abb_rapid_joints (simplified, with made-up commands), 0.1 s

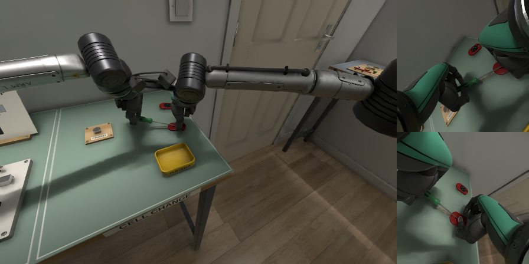R joints 115 38 -98 107 60 -75 82, 583 -66 876, 2 6 -100, 99 -10 1, 11, tips 17 28 106, 18 65 107, 6 44 74, -10 40 66, -22 39 60. L joints 112 33 -91 101 -118 79 -118, 595 52 896, 0 9 -100, -99 12 1, 2, tips 18 -33 107, 19 -57 108, 7 -44 68, -10 -41 61, -20 -38 55. Torso joints 144. Base. Head -14 27. Camera 203 -22 1187, 71 -21 -67, -23 -97 6
T_ROB_R: MoveAbsJ [115.1,37.7,-98.1,107.5,60.3,-74.8,82.2], v10, fine, tool0;
T_ROB_R: g_MoveTo 10.9;
T_ROB_R: Set_thumb [17.4,28.5,106.2];
T_ROB_R: Set_index [17.5,65.0,107.4];
T_ROB_R: Set_middle [6.3,43.6,74.4];
T_ROB_R: Set_ring [-9.6,40.3,66.1];
T_ROB_R: Set_little [-21.7,39.0,59.7];
T_ROB_L: MoveAbsJ [111.9,32.7,-91.1,100.9,-118.4,78.5,-117.5], v10, fine, tool0;
T_ROB_L: g_MoveTo 2.2;
T_ROB_L: Set_thumb [18.1,-33.3,106.6];
T_ROB_L: Set_index [18.9,-57.3,108.3];
T_ROB_L: Set_middle [6.6,-43.8,68.4];
T_ROB_L: Set_ring [-10.0,-41.2,60.6];
T_ROB_L: Set_little [-20.3,-37.8,54.9];
Set_torso [144.3];
Set_base [0.0,0.0,0.0];
Set_head [-13.8,27.4];

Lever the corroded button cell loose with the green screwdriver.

T_ROB_R: MoveAbsJ [114.6,37.5,-100.0,107.7,58.9,-73.5,84.0], v80, fine, tool0;
T_ROB_R: Set_thumb [17.5,28.4,106.2];
T_ROB_R: Set_index [17.0,65.1,107.4];
T_ROB_R: Set_middle [6.3,43.6,74.5];
T_ROB_R: Set_ring [-9.6,39.7,65.7];
T_ROB_R: Set_little [-21.4,38.4,59.3];
T_ROB_L: MoveAbsJ [111.8,32.7,-91.2,100.9,-118.5,78.4,-117.4], v10, fine, tool0;
T_ROB_L: g_MoveTo 0.0;
T_ROB_L: Set_thumb [18.8,-42.0,101.7];
T_ROB_L: Set_index [20.3,-48.4,103.1];
T_ROB_L: Set_middle [6.6,-43.7,69.2];
T_ROB_L: Set_ring [-9.6,-41.6,60.6];
T_ROB_L: Set_little [-19.7,-37.7,54.8];
Set_torso [145.3];
Set_base [0.0,0.1,0.0];
